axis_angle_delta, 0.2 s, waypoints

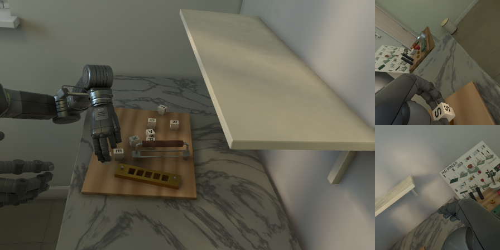R 371 -136 349, 52 78 -35, 83 -56 -1, 96, tips 15 -12 123, 21 106 124, 4 106 125, -13 107 122, -28 104 102. L 436 173 85, 22 -14 -97, -15 97 -17, 17, tips 16 -30 124, 24 -63 125, 6 -62 125, -10 -42 57, -22 -41 52. Base. Camera 579 -510 691, 9 82 -57, 99 -2 13

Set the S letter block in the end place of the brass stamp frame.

right position: 0.0 0.0 0.0; rotation: -0.59 -0.77 -0.22 0.1
left position: 1.0 0.0 0.0; rotation: -0.07 0.02 1.00 9.5; gripper: 0.3; thumb: 0.2 -1.9 -0.7; index: -0.1 0.8 -0.3; middle: 0.0 1.0 -0.4; ring: 0.0 0.0 -0.1; little: 0.0 0.0 0.0
